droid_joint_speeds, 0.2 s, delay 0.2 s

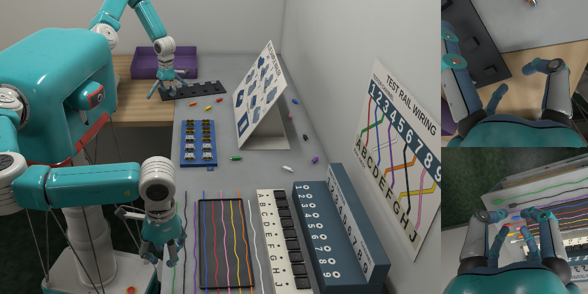R joints 73 71 -65 74 94 -92 -28, 523 -451 167, -1 0 -100, 68 73 0, 33, tips 0 -23 123, 22 0 123, 0 23 123, -23 0 123. L joints 41 119 -82 138 -99 45 -5, 202 481 44, 0 0 -100, 79 -62 1, 36, tips 0 25 111, 96 0 109, 0 -25 111, -96 0 108. Torso joints 497. Base. Camera 761 -992 870, -17 80 -58, 97 22 2

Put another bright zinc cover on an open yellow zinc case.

[0.00, 0.00, 0.00, -0.01, 0.00, 0.00, 0.00, 0.74, 0.000, 0.000, 0.000, 0.000, 0.000, 0.000, 0.000, 0.000, 0.000, 0.000, 0.000, 0.000, -0.13, 0.18, -0.30, -0.43, 0.61, -0.33, -1.58, 0.71, 0.000, 0.000, 0.000, 0.000, 0.000, 0.000, 0.000, 0.000, 0.000, 0.000, 0.000, 0.000, -0.001, 0.000, 0.000, 0.00]
